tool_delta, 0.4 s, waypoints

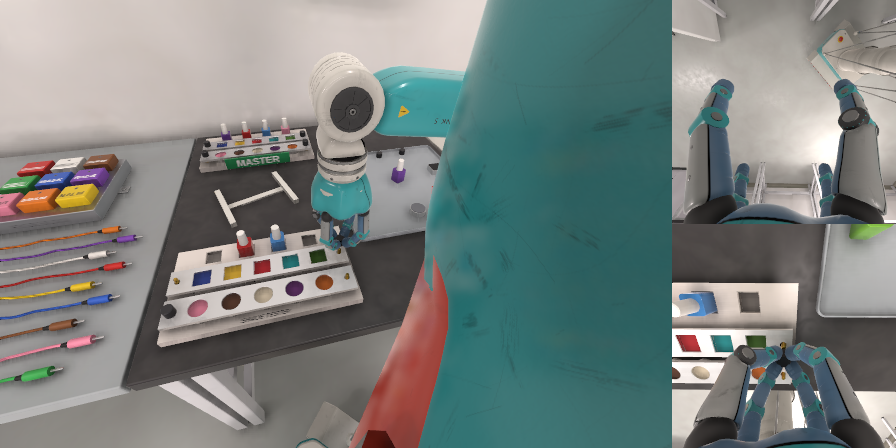R 6 310 280, -1 100 0, 85 1 -52, 9, tips 0 -12 122, 11 0 123, 0 11 123, -11 0 123. L -458 -151 -327, 0 100 0, 50 0 87, 126, tips 0 73 123, 73 0 123, 0 -73 123, -73 0 123. Base. Head -60 45. Camera 375, 0 71 71, 100 0 0

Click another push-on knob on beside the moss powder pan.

R500500502499500500491t500520486i471499478m500472479r529499478 L501500501500500500500 B500500500
